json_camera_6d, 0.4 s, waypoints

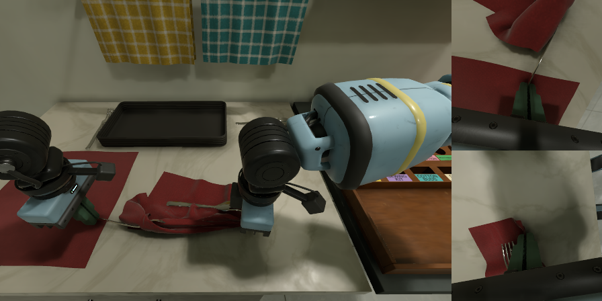R 54 149 401, 0 70 71, -14 70 -70, 2. L -283 140 404, -1 71 71, -3 71 -71, 2. Base. Head 0 45. Camera 1206, 0 -71 -71
{"right": {"position": [0.054, 0.149, 0.401], "rotation": [0.990, 0.099, -0.099, -0.140, 0.702, -0.698], "gripper": 0.002}, "left": {"position": [-0.283, 0.140, 0.404], "rotation": [1.000, 0.027, -0.013, -0.028, 0.705, -0.708], "gripper": 0.002}, "base": [0.000, 0.000, 0.000], "head": [0.001, 0.784]}

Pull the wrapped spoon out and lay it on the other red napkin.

{"right": {"position": [0.056, 0.149, 0.402], "rotation": [0.990, 0.095, -0.107, -0.143, 0.703, -0.697], "gripper": 0.004}, "left": {"position": [-0.276, 0.140, 0.404], "rotation": [0.999, 0.042, -0.007, -0.035, 0.699, -0.714], "gripper": 0.004}, "base": [0.000, 0.000, 0.000], "head": [0.001, 0.784]}
